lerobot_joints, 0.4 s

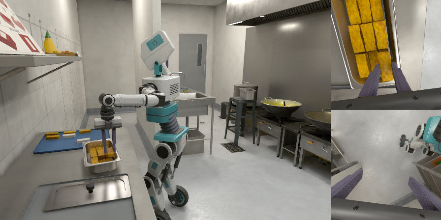R joints 153 -17 89 90 28 105 97, 233 -452 423, 0 0 -100, 0 100 0, 128. L joints 90 136 -83 78 -91 97 -102, -19 735 98, 0 0 -100, -69 -72 0, 32. Torso joints 351. Base. Camera -719 1567 555, 41 -88 -23, -91 -42 -1
{"right_j1.pos": 152.8, "right_j2.pos": -16.8, "right_j3.pos": 89.2, "right_j4.pos": 89.8, "right_j5.pos": 28.1, "right_j6.pos": 105.4, "right_j7.pos": 97.3, "right_grip.pos": 100, "left_j1.pos": 89.6, "left_j2.pos": 136.0, "left_j3.pos": -82.5, "left_j4.pos": 77.9, "left_j5.pos": -91.2, "left_j6.pos": 96.9, "left_j7.pos": -101.8, "left_grip.pos": 25, "t1.pos": 351.4, "forward.pos": 0.0, "left.pos": 0.0, "turn_left.pos": 0.0}

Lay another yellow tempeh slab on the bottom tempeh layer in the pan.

{"right_j1.pos": 152.8, "right_j2.pos": -16.8, "right_j3.pos": 89.3, "right_j4.pos": 89.8, "right_j5.pos": 28.1, "right_j6.pos": 105.4, "right_j7.pos": 97.2, "right_grip.pos": 100, "left_j1.pos": 91.9, "left_j2.pos": 136.4, "left_j3.pos": -88.0, "left_j4.pos": 78.5, "left_j5.pos": -92.0, "left_j6.pos": 92.7, "left_j7.pos": -101.7, "left_grip.pos": 23, "t1.pos": 351.4, "forward.pos": 0.1, "left.pos": 0.1, "turn_left.pos": 0.0}
